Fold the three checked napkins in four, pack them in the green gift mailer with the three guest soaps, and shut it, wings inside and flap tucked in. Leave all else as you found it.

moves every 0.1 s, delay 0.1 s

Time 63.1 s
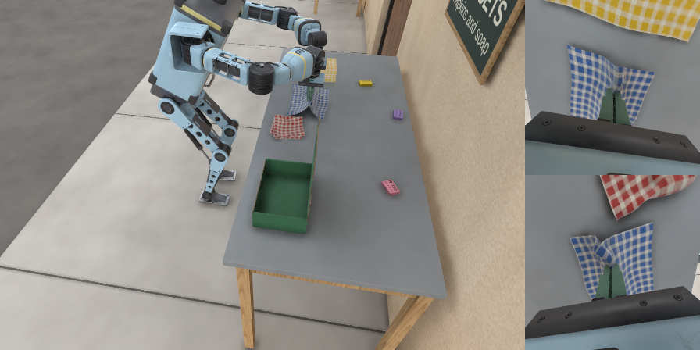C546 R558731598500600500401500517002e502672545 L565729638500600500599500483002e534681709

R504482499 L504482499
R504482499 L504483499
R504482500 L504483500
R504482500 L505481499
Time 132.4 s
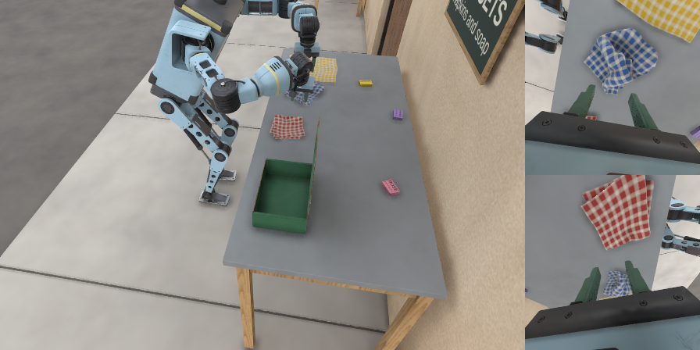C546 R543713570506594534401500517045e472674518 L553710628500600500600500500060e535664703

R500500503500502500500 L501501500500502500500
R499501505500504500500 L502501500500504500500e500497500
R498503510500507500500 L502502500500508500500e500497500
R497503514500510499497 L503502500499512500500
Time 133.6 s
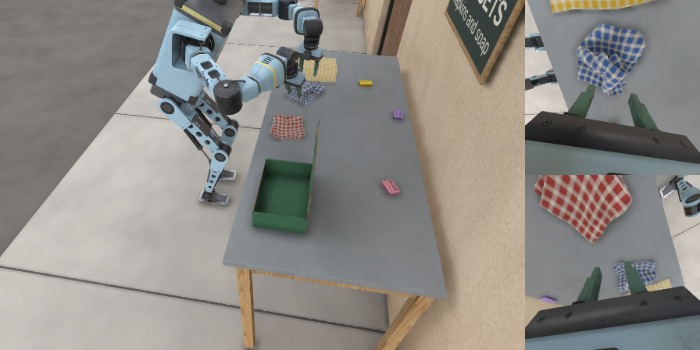C546 R539717588522594526419502558039e474676519 L557713628500600500586500450060e535665702

R495505520500515499500e512500507 L505504500500518500500e498498499
R495505520500515500500 L506503500500518499500
R496504520499515500500 L506503500500518499500
R495505520499515500497 L505505500500518500500
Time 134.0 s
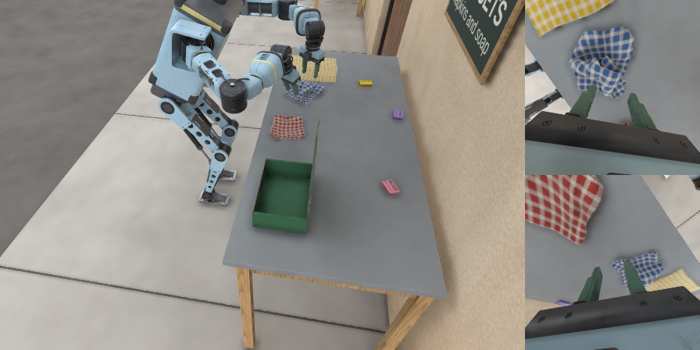C546 R537719597529594520434504575039e479677522 L559715628500600500570500428057e534665701

R496504520500515499500 L505504501500517500500
R495505520500515499500 L505503501500517500500
R495505520500516499500 L505504500500518500500
R495505520500516499500 L505504500500518500500
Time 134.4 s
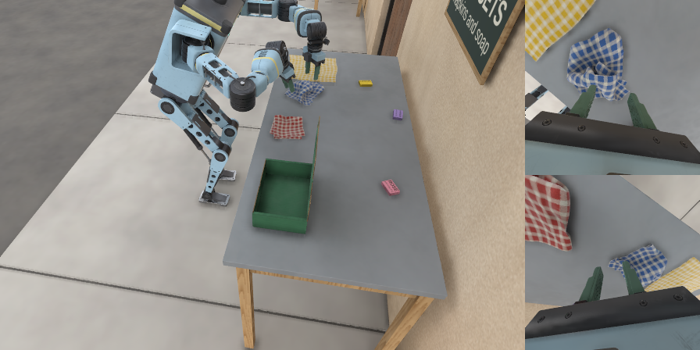C546 R535721606533593512453505588036e487679528 L562717628500600500548500412057e534667700

R495505520499515500500 L505504500500518500500
R495504520499515500497 L505503500500518500500
R496504519500515499500 L506504500500517500500
R495505519500515499500e518504523 L505504500500517500500
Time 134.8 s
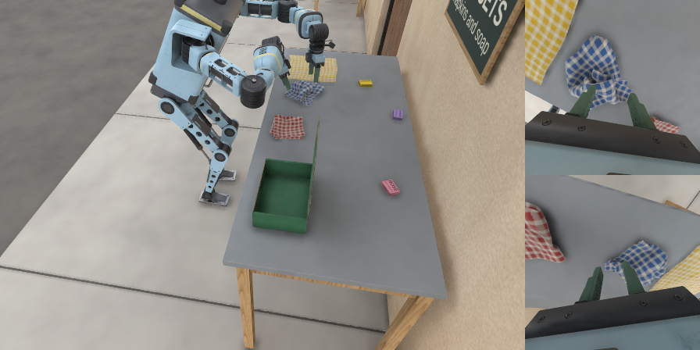C546 R533723615536593503476506597032e496682538 L564718628500600500521500402057e534668699

R495505517500514500500e517502524 L504504500500516500500
R496503515500511500500 L504503500500514500500
R497502511500508500500 L503502500500510500500
R498501506500505500500 L502501500500505500500
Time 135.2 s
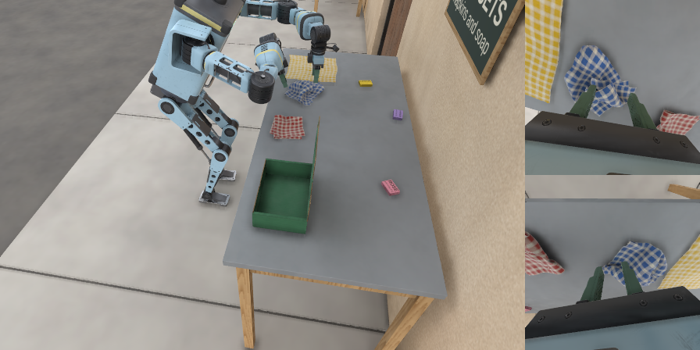C546 R531725622537593496496506600033e503684548 L566720628500600500497500400057e534669698

R499501503 L501500500500502500500
hold
hold
hold
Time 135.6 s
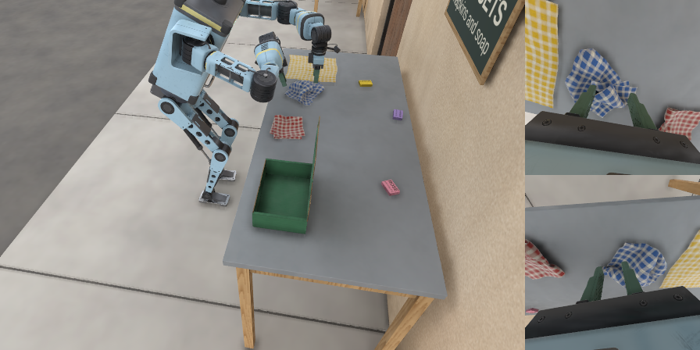C546 R530725624537593494500506600033e505684551 L567720628499600500492500400057e534669698

R501500500499499500500 L500500502499498500500
R502501501499497501500 L500499504499496501497
R505503503499494503500 L500498508498493502500e502497512
R506504504499491504500 L499496511497490502500
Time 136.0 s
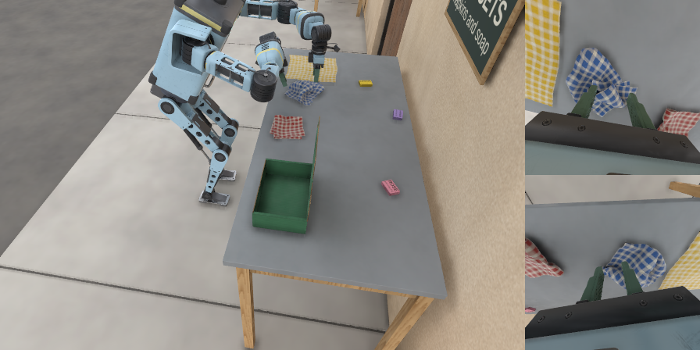C546 R531726624536593494497507600033e505684551 L566720629499600499496499400054e534669699

R507505506499489504500 L499495514497487503500
R508506506498487505500 L499496515497486504497
R508507506498487506500 L500495516496485505500
R507507505498487505500 L500495516496485505500
